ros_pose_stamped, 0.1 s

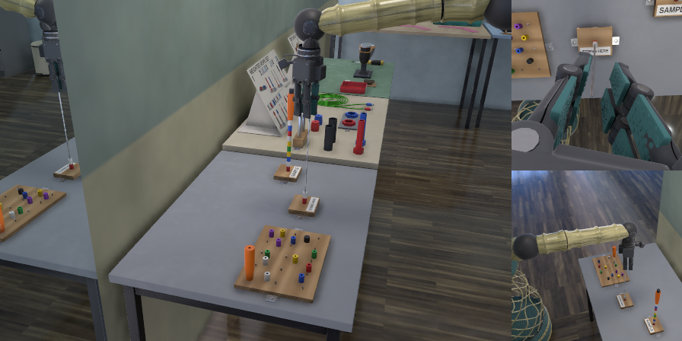R 916 -239 304, 0 0 -100, -5 -100 0, 23. Camera 319 962 744, 48 -76 -43, -84 -54 1
pose: {position: {x: 0.9159, y: -0.2386, z: 0.3040}, orientation: {x: 1.000, y: -0.023, z: 0.000, w: 0.000}}
gripper: {position: 0.0229}

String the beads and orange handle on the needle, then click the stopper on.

pose: {position: {x: 0.9106, y: -0.2284, z: 0.3265}, orientation: {x: 1.000, y: -0.024, z: 0.001, w: 0.000}}
